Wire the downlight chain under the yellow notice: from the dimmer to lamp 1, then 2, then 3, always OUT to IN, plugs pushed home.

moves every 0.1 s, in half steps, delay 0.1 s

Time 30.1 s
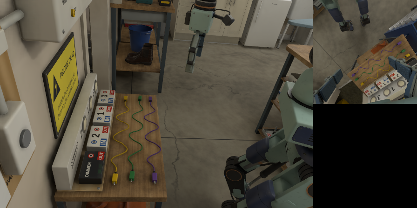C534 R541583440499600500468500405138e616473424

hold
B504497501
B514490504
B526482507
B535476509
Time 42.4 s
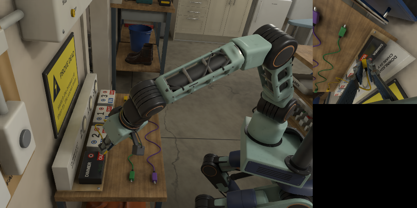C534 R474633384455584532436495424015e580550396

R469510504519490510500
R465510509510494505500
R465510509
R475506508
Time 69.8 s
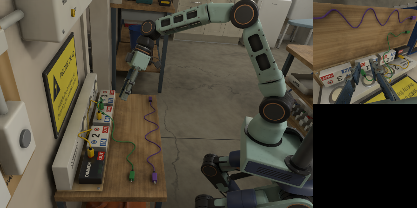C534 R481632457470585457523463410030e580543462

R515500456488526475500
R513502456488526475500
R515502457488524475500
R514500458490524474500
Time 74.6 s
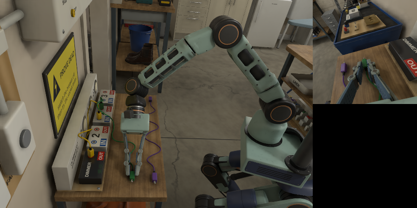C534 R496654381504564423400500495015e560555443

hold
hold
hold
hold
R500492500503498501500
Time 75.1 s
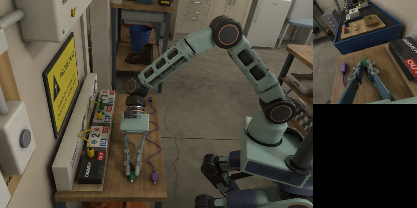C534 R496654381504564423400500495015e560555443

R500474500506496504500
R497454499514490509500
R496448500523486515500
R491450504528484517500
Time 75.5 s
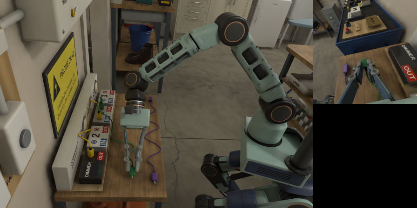C534 R496646381504572430401494488015e566549439

R488454507529482519500
R484462513529482519500
R483468517527482519500
R482478520527482519500
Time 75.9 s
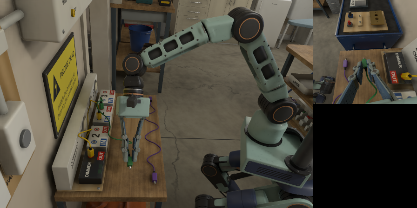C534 R493637384501585447405484473015e571545433

R481484518529482519500
R481490518529484519500
R482492520529484519500
R482492520529482519500
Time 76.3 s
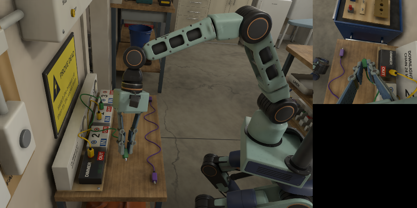C534 R489634388494594466412479457015e574543428

R481494518529482519500
R483496517527482519500
R484496519527482519500
R485496517529484519500
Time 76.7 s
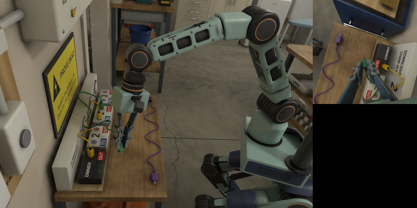C534 R485633392483597484423477441015e577542424

R484498515529484519500
R482500515529482519500
R481500516529482519500
R482500514529482519500
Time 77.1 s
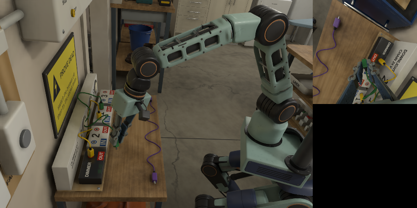C534 R481633396471596502434481427015e581541419

R479502513530482521500
R477504511528482521500
R475506512527484519500
R474508510529484519500
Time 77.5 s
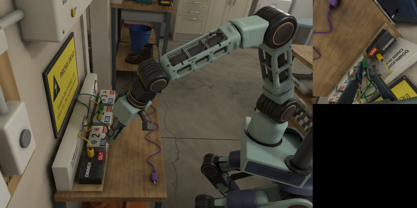C534 R476633398455588517447489416015e583541413

R471510509529484519500
R467510509524484516500
R461512511518488514500
R459512512510494509500
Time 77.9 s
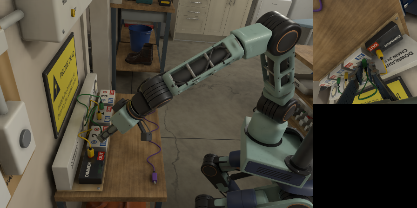C534 R469636401443578526457499410015e583543407

R461512511503498503500
R476506510
hold
R500498500
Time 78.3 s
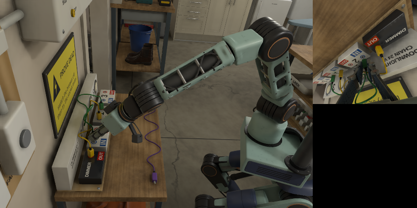C534 R463637402442577527458500409015e579546406

hold
hold
R503506503
R504510505
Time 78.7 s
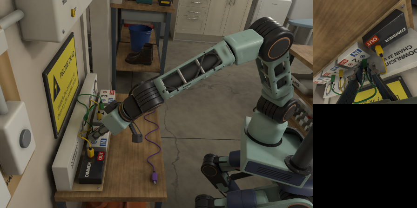C534 R464637402442577527458500409015e579546406

R504512505
R501514502
R500522500
R502530499
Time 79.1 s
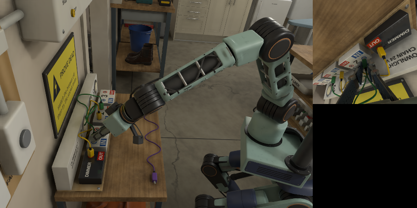C534 R464640403441576527458499409015e579547405

R502536499
R502544499
R500538500
R502536499
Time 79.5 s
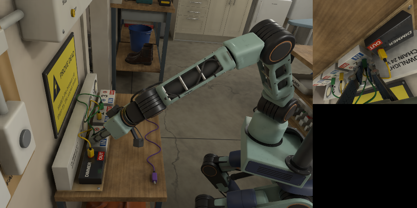C534 R464641403440575527458499409015e579547403

R502528499
R502518499
R500508500
R502500499
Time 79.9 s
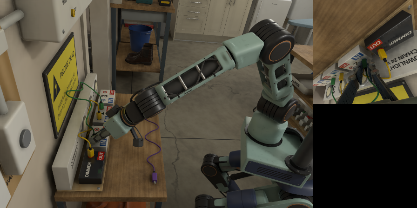C534 R464641403441576527458499409015e579547404

R502498499
hold
hold
hold
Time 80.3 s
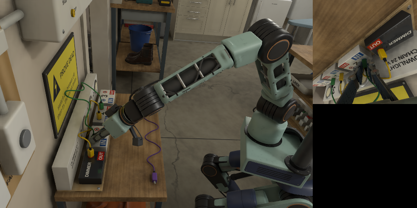C534 R464641403442577527458500409015e578547405

hold
hold
R502498499500500500512
hold
hold
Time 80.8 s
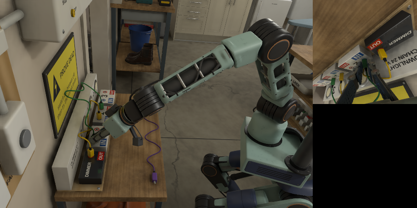C534 R464641403441577527458499409026e579547405

hold
R507498495
R522494489
R535488484497502497500
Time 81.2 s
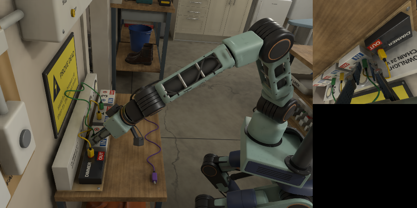C534 R466640402442577527458499409027e580546405

R541482479491506493500
R543480479484510487503
R539478480478514483500
R536478484475516480500
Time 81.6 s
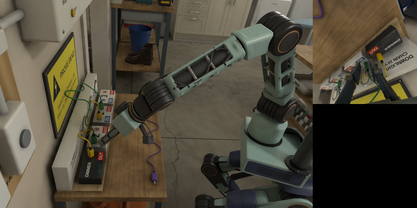C534 R475636397450584522452493413030e584541409

R535480484473516481500
R534482487472516479500
R533486491472516479500
R532490494472516479500
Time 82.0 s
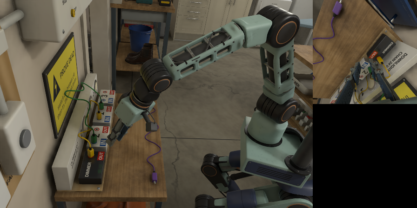C534 R483632395465593509440485421030e584539416

R533494498473516481500
R532496500473516481500
R533500502472516479500
R531502503472516479500
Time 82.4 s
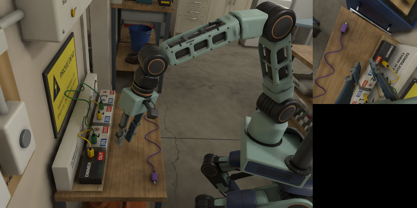C534 R490631394479598493429480433030e584538422

R531502503473516481500
R532502505473516481500
R532502505472516479500
R530504505472516479500
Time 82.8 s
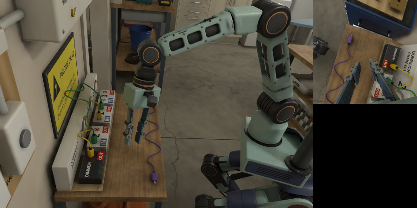C534 R497632395492596475418479447030e583537428

R532504505473516481500
R532504505473516481500
R533504507473516481500
R533506507473516481500
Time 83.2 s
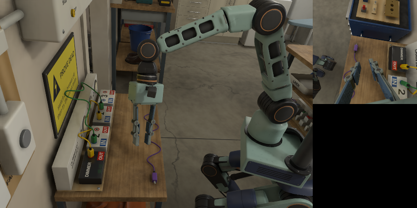C534 R504633396502590456409483461030e583537434

R536506505473516481500
R535510501473516481500
R532518498472516479500
R526524494473516481500
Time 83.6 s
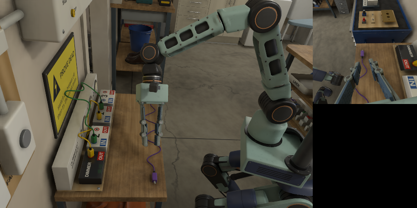C534 R511635397507578438403490476030e581538439

R518532491475514480500
R508536488478512483500
R499532487482510488500
R498522490489506494500
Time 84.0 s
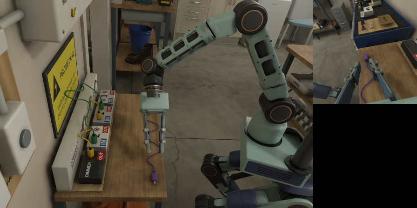C534 R513642394510565425401499486030e574543443

hold
R499502498
hold
hold
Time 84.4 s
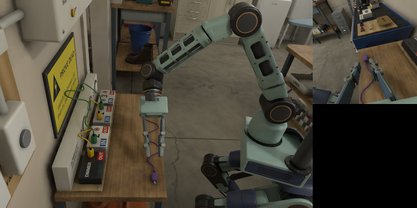C534 R513643393510564424401500487030e573544443

R502510482
R505518464500502500500
R507526452502504499500
R507530452
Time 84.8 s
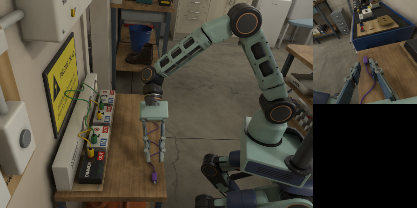C534 R514647387509564424401500489030e572544441

R504534462500502500500
R502534478
R503528490
R502522495
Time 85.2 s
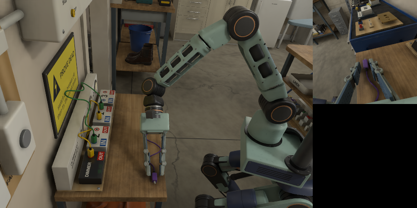C534 R515654381508564424401500489030e569546440

hold
R500510500502500499490
R500510500502500499490
R500510500502500499490
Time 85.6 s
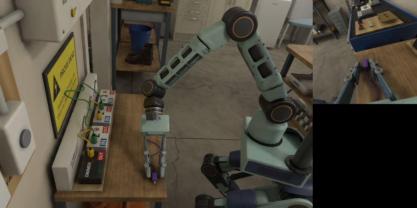C534 R515654381508564423401500489025e569547440

R502510499502500499475
R502510499
hold
hold
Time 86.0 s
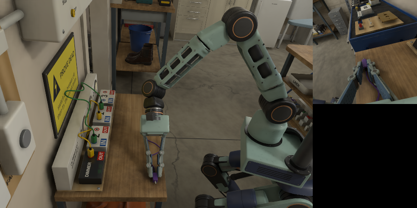C534 R515654381508564423401500489015e569547440

hold
hold
hold
R500492500503498501500
R500472500506496504500
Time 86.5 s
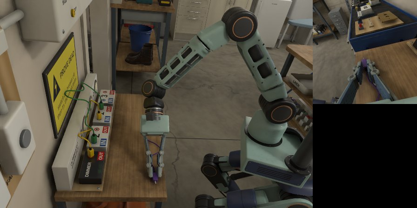C534 R515654381508564424401500489015e569546440

R496444500514492509500
R490432506523488515500
R481438516527484519500
R472450526527482519500
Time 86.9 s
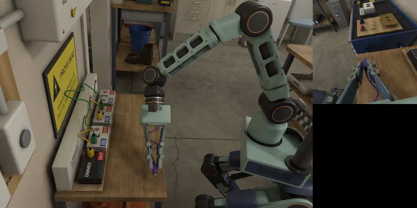C534 R513641383507576435402491480015e579539436

R465468531527482519500
R464482534527484519500
R464490534527484519500
R465492535529484519500
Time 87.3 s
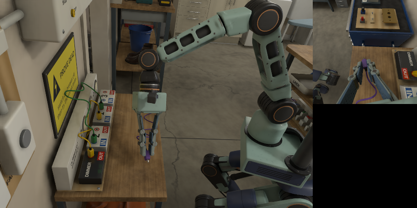C534 R505636390502588452408483465015e582538433

R467494532529484519500
R469494530528484521500
R469492530528482521500
R470492529527482519500
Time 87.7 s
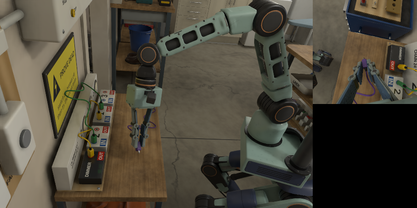C534 R498634397493595471416479450015e583538430

R470494529527484519500
R471496531528484521500
R472496528530484521500
R472496528529484519500
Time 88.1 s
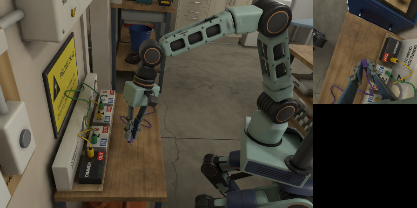C534 R491633403481598490427479435015e585537427

R473498530527484519500
R473498530527484519500
R470498529528484521500
R469500530528484521500
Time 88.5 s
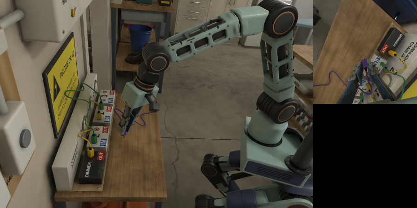C534 R485632410467594506438483423015e587536424

R466502528527484519500
R461506526529482519500
R456510524530484521500
R455512522527484519500
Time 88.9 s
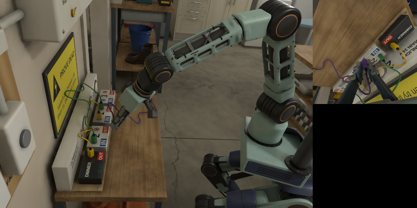C534 R477633415452585520450492414015e587537419

R452514519524486516500
R448514516518488514500
R451514513510494509500
R459510512
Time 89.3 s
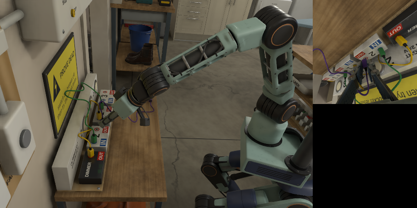C534 R466636419442577527458500409015e582541414

R476506510
hold
hold
hold
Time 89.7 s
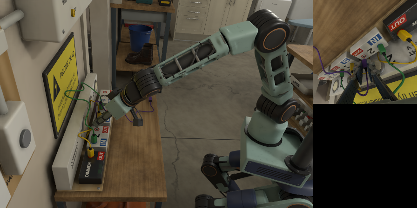C534 R463637420442577527458500409015e579543414

hold
R500506500
R499512498
R499516498
R502516499
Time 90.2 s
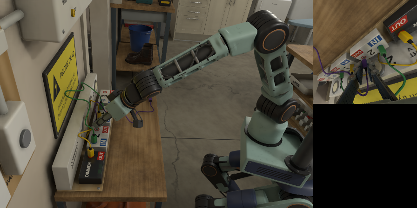C534 R463639420442577527458500409015e578544413

R502522499
R502530499
R502536499
R502544499
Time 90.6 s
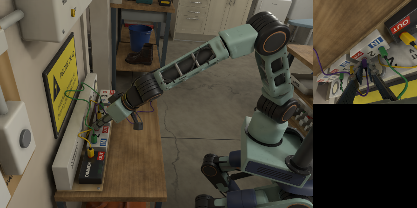C534 R463640420440575527458499409015e578544411

hold
hold
R502526499
R502516499
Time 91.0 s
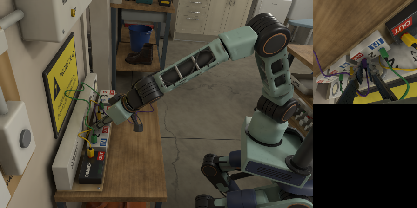C534 R463641420440575527458499409014e578545410

R502506499
R502498499
R504496499
R504496499
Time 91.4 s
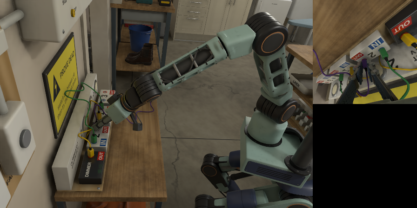C534 R462641420442577527458500409015e578544412

hold
hold
R504496499500500500512
hold
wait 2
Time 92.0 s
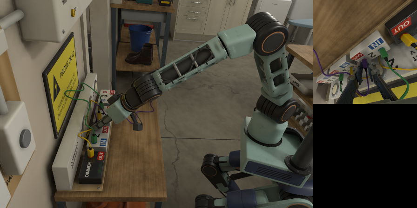C534 R463641420441576527458499409026e578544412

hold
hold
R509498496
R525492488
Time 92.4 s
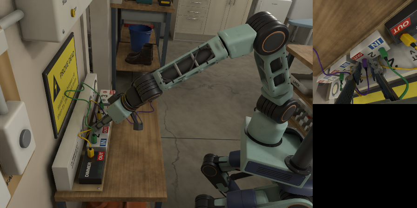C534 R464641419442577527458500409027e579544412

R539484480502496495500
R549480477506490489500
R552478480510484481503
R550476480514478475500
